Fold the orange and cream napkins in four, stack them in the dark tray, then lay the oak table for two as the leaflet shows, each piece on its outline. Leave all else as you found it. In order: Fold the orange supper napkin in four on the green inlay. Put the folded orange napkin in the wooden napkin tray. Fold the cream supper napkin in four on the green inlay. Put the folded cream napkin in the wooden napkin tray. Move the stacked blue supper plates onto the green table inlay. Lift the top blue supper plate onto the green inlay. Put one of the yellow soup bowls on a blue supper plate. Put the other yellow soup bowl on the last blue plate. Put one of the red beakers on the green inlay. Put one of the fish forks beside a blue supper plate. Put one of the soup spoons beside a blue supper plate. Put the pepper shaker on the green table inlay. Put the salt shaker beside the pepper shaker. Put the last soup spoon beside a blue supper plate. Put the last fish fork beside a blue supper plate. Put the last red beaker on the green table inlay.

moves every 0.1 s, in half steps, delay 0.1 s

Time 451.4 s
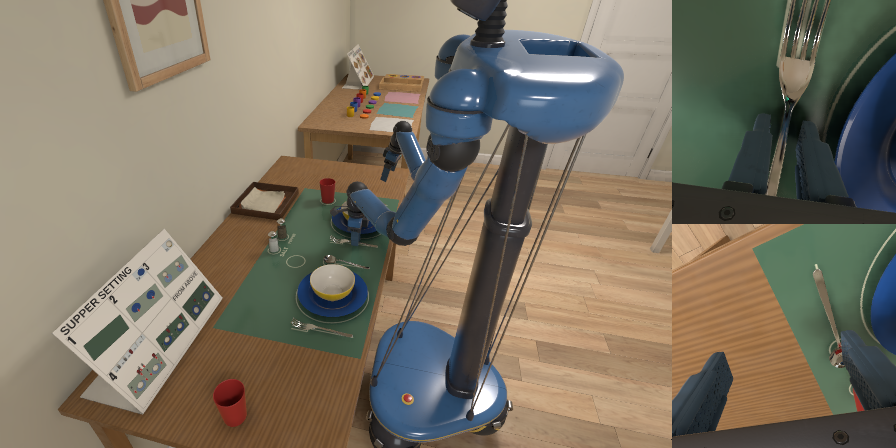C535 R557708648482597516454506412092e588680567 L517739563500600500526500597024e547672489

L499450498
L495438495498498501504
L474442480498492501500
L449452466500490500508
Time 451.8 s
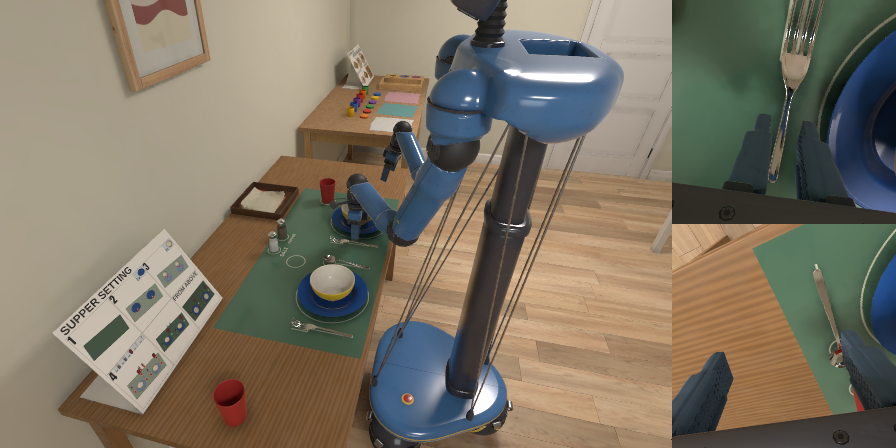C535 R557708648482597516454506412092e588680567 L516729562499600500525500597024e547672488

L431462451499488498500
L421468439498488499504
L428476435498486501500
L438480438500484500504
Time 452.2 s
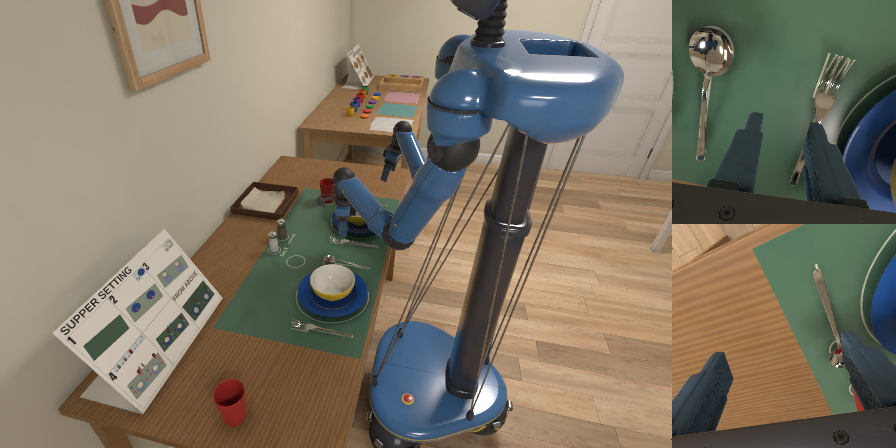C535 R557708648482597516454506412092e588680567 L502720552500600500516500599036e543673484

L441482437500484500500
L445484434498482501504
L444486432498482501500
L444486430498482501504
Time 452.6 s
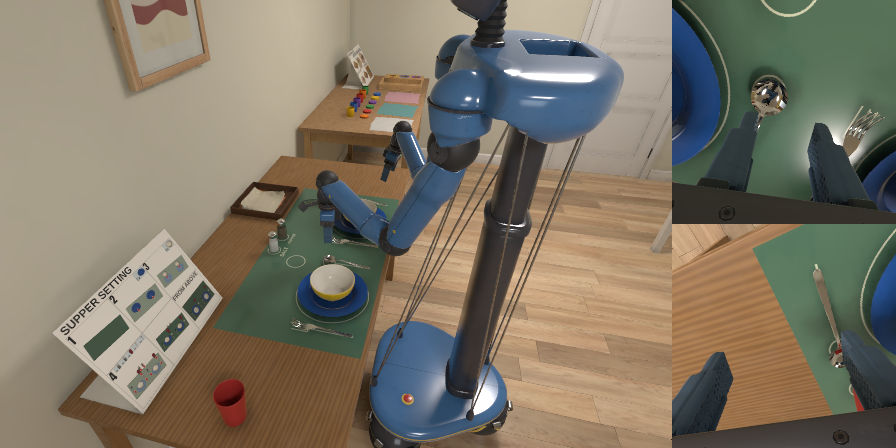C535 R557708648482597516454506412092e588680567 L489716537500600500503500600044e540674479

L445488428500482500500
L446490425500482500505
L448490425498482501500
L450490424498482501504
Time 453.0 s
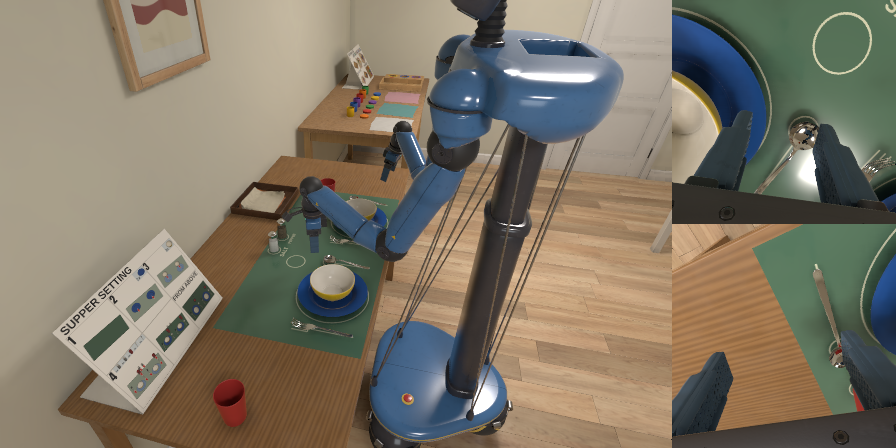C535 R557708648482597516454506412092e588680567 L478713523501600500491500600053e537675473

L454492421499482502500
L458492420501482502504
L463492419500482500500
L469494417498482501504
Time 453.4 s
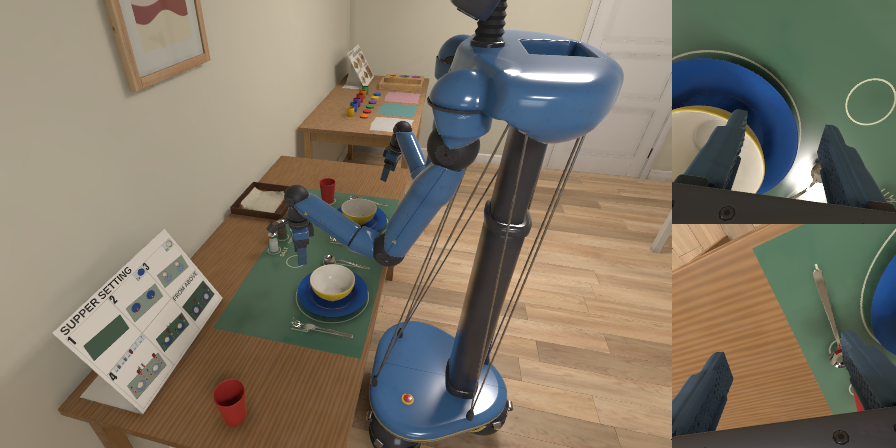C535 R557708648482597516454506412092e588680567 L466711504500600500475500597061e534675468

L472496419498480501500
L474496418500480500504
L473494416500480500500
L475494416498480501504
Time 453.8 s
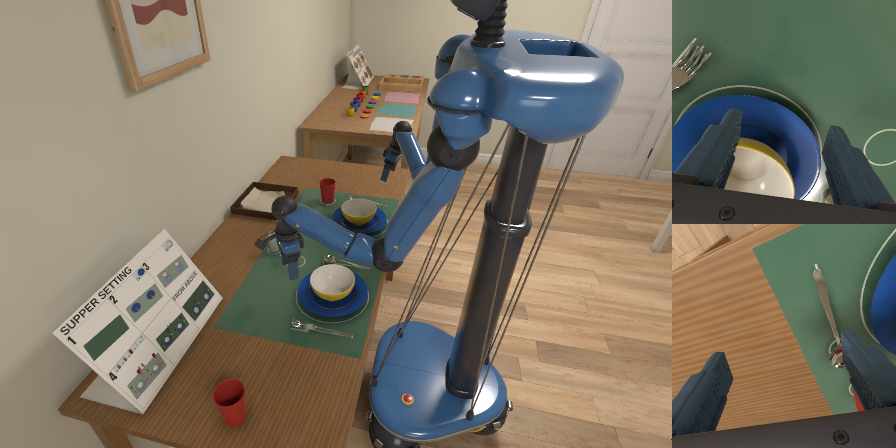C535 R557708648482597516454506412092e588680567 L460710488500600500463500593069e532675462

L475494416498482501500
L475496416498482501505
L473496416500480500500
L472496414500480500504
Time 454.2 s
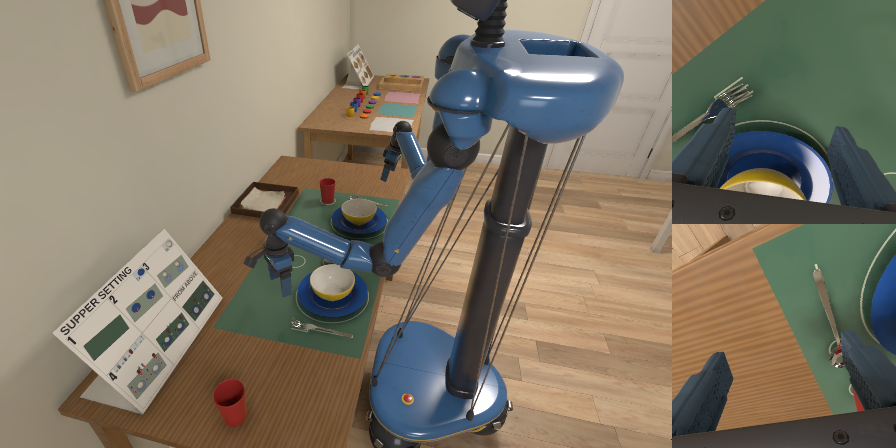C535 R557708648482597516454506412092e588680567 L454709469500600500450500586078e529675457

L474496414498480501500
L474496414498480501504
L474496414500480500500
L475496416500482500504
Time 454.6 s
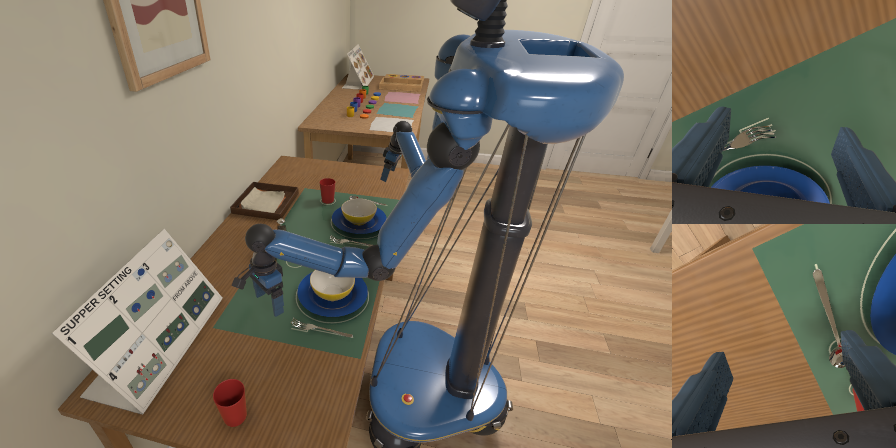C535 R557708648482597516454506412092e588680567 L448708447500600500435500576086e524672451

L477496415498482501500
L476498413498480501504
L474498414498480501500
L475498416498482501500
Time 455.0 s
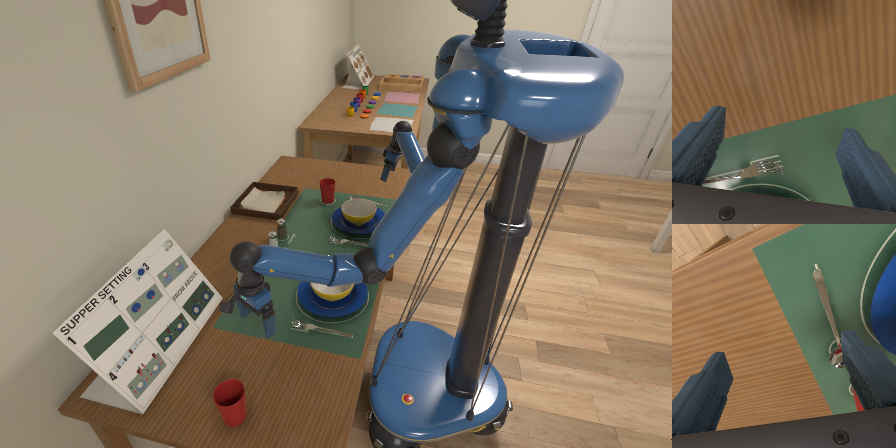C535 R557708648482597516454506412092e588680567 L442708428500600500424500566094e518669444

L477500415500484500500
L479502415500484500500
L479502415498486501500
L481504414498486501500
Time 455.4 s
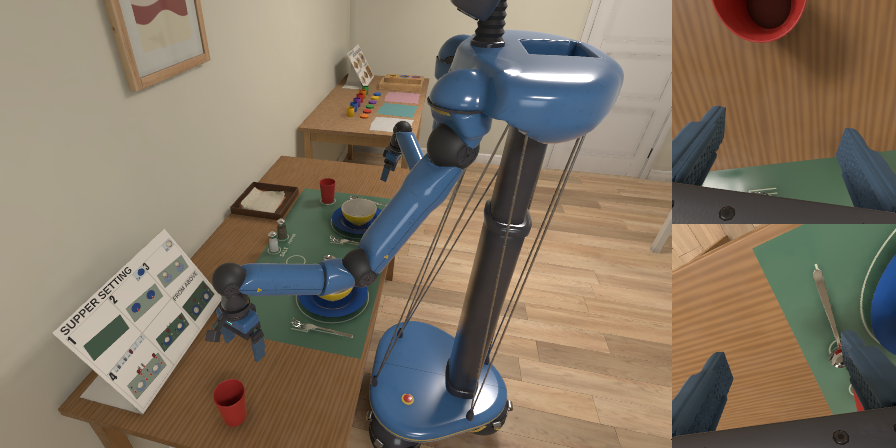C535 R557708648482597516454506412092e588680567 L437708411501600500417501556094e510663435

L483504415499486502500
L483504424501488502500
L489504443500492500500
L492502465498494501500
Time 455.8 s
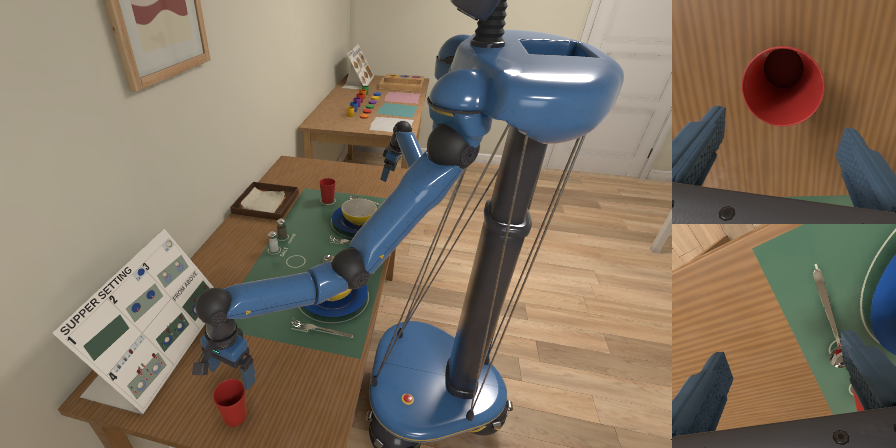C535 R557708648482597516454506412092e588680567 L433709390500600500411500546094e504654425

L496500485
hold
hold
hold
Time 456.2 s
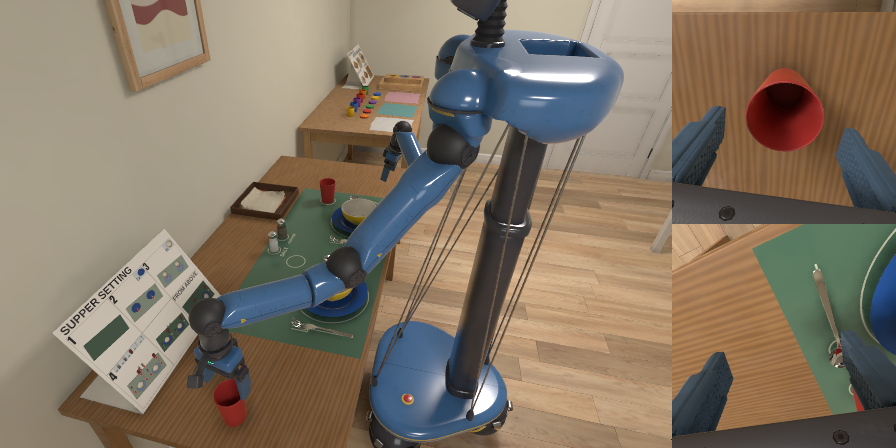C535 R557708648482597516454506412092e588680567 L432710385500600500410500544094e502651422

L500506500
L498514499
L498526501
L498536501
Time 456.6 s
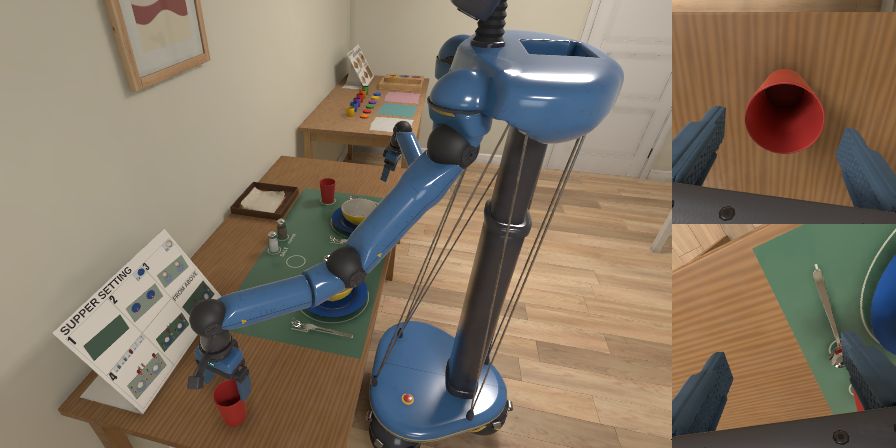C535 R557708648482597516454506412092e588680567 L431711385500600500410500544094e502651422

L498540501
L500542500
L500542500
L500538500
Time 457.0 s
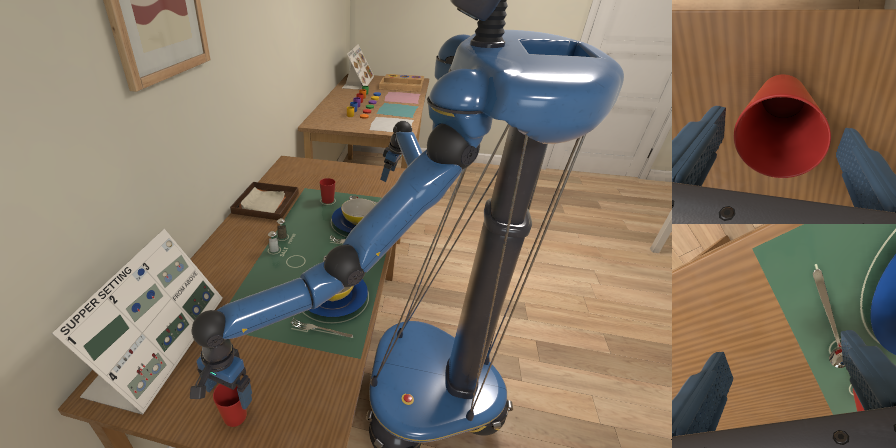C535 R557708648482597516454506412092e588680567 L431720385500600500410501544094e501650422

L500528500
L500518500
hold
hold
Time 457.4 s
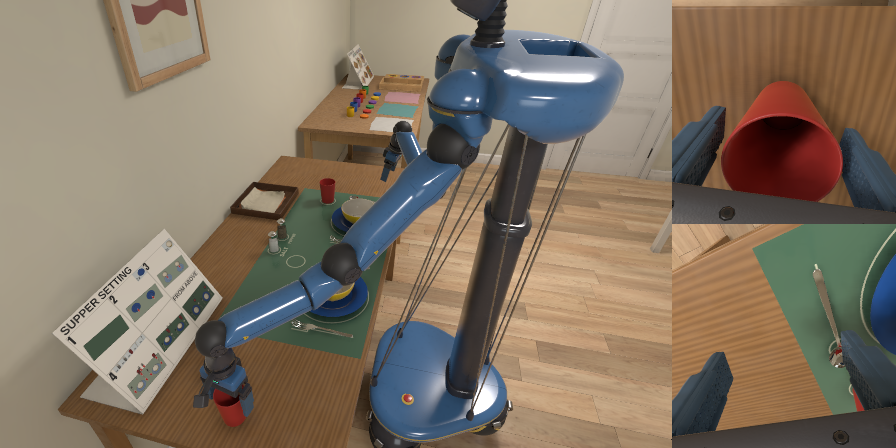C535 R557708648482597516454506412092e588680567 L431727385500600500410500544094e499648421

hold
hold
L500500500502500499496
hold
hold
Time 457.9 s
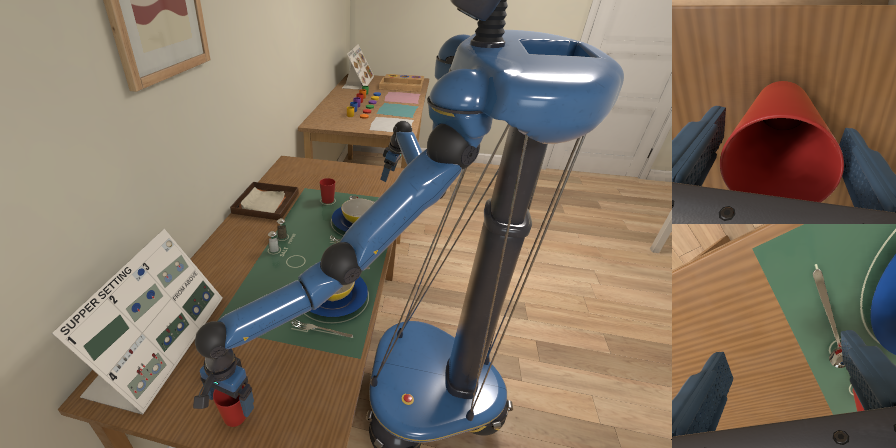C535 R557708648482597516454506412092e588680567 L431727385500600500410500544094e499647421

hold
L502500499500500500496
hold
L500500500500500500496
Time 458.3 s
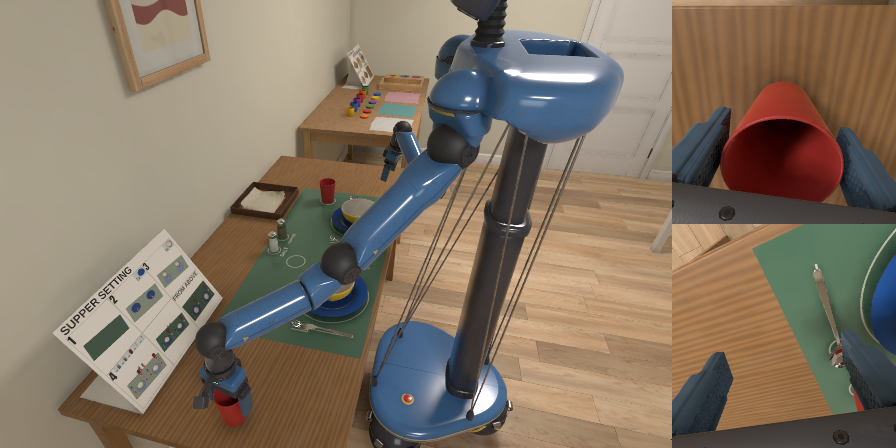C535 R557708648482597516454506412092e588680567 L431727385500600500410500544086e499647420

hold
L500498500500500500496
hold
L500500500500500500496
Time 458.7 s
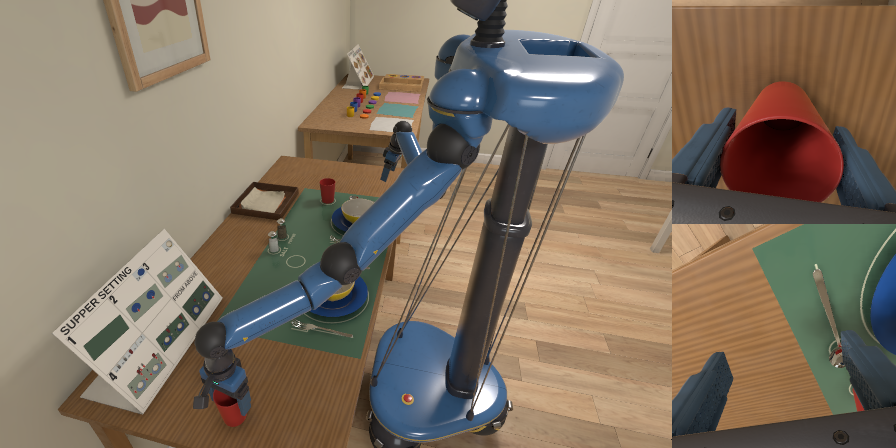C535 R557708648482597516454506412092e588680567 L431727385500600500410500544078e499647420

hold
L500500500500500500496
hold
L500500500500500500496
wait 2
L502490508
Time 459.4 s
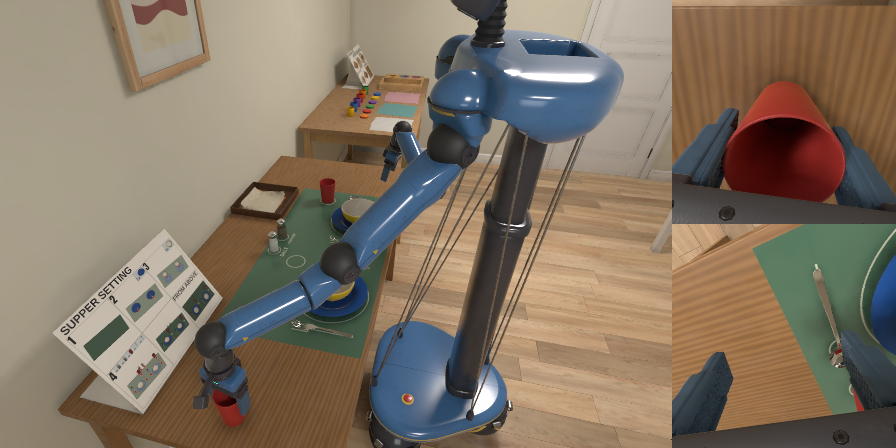C535 R557708648482597516454506412092e588680567 L431727385501600500410500544074e499647420

L502478516
L502468531499500502500
L504464545
L505472557500498500500
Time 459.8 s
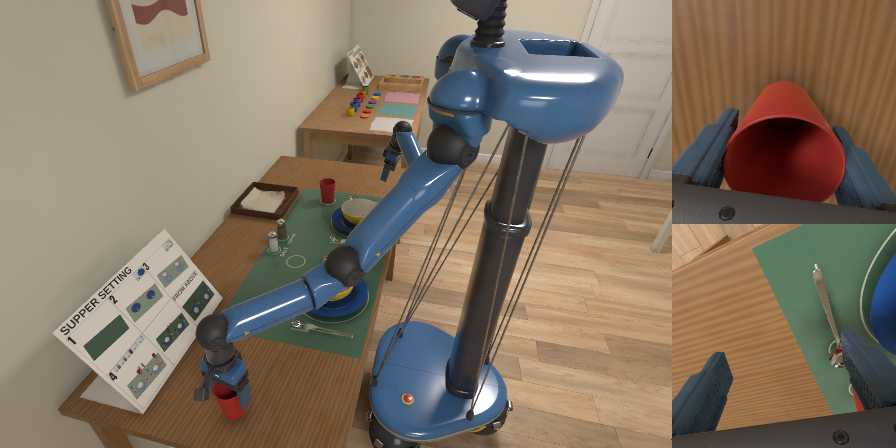C535 R557708648482597516454506412092e588680567 L431723389499600500410500544074e503652424

L503484563
L504492569500498500500
L504494574500496500500
L504494576
